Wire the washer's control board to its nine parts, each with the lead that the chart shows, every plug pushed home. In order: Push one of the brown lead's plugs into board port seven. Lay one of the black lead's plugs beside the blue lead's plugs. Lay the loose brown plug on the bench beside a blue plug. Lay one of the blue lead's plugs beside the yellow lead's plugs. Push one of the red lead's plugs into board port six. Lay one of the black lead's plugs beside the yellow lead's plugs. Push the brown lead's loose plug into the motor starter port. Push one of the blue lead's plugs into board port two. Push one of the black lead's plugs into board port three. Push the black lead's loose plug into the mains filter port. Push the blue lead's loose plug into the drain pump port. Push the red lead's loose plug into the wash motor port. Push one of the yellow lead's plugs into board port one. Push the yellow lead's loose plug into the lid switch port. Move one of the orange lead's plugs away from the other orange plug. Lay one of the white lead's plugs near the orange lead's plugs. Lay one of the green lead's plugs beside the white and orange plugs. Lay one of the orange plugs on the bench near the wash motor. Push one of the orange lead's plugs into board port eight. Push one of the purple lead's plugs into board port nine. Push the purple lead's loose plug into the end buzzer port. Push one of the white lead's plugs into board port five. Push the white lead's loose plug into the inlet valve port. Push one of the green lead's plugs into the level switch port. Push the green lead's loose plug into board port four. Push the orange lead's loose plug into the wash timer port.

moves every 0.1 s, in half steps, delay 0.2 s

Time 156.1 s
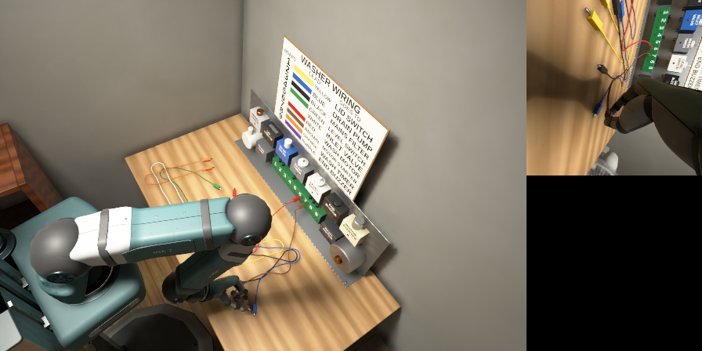C553 R503763329561562451548519585000t514537624i516558625m507545563e499642335

R579432493460472510500t505525489i504477489
R587438499463470509500
R590444502464468510500t506524490
R590446507466468511500
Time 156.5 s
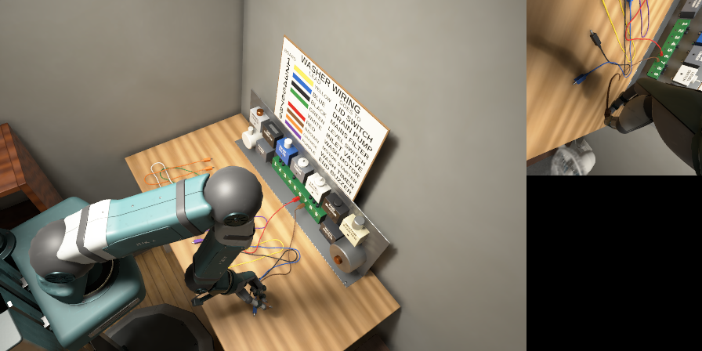C553 R517749327567553448531543585000t514538624i519558625m507545563e493622332

R589448513467466509500
R585452531470462508500
R578460550472460509500
R567470569477462507500t508524490
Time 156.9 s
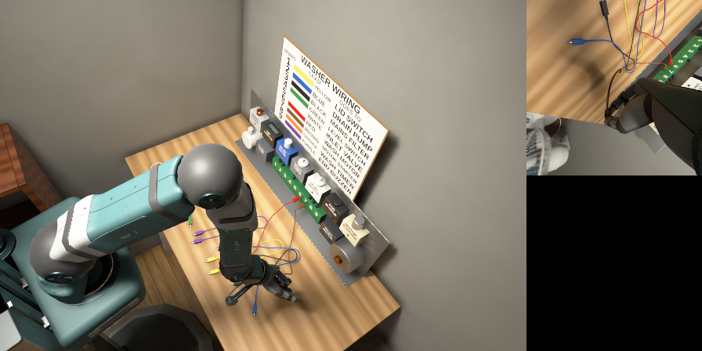C553 R538736330578545456504566575000t514538624i519558625m507545563e483605332

R557480582482462505500
R548486591485464504500
R546490595485466504500
R546496590488470503500
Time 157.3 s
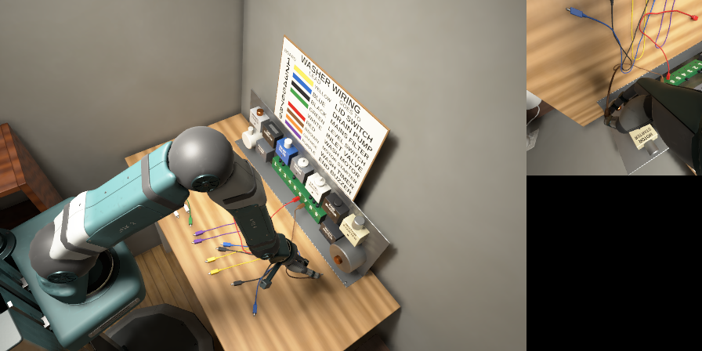C553 R551731347586543472482577562000t515538624i519558625m507545563e481603338

R546502581490474502500
R545512565493482501500
R544520547497490501500t508524489
R537518533
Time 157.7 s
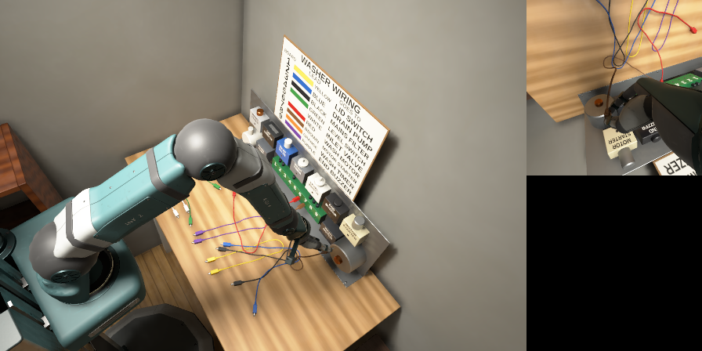C553 R560731362589542484471580552000t515538624i519558625m507545563e482607344

R531512523501498498500
R525504518
R521502516
R513500510
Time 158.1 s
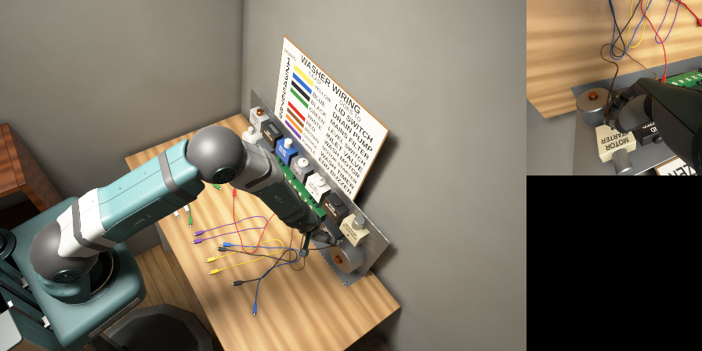C553 R568735368590542487470581550000t517538624i519558625m507545563e485613347

R505500504
hold
hold
hold
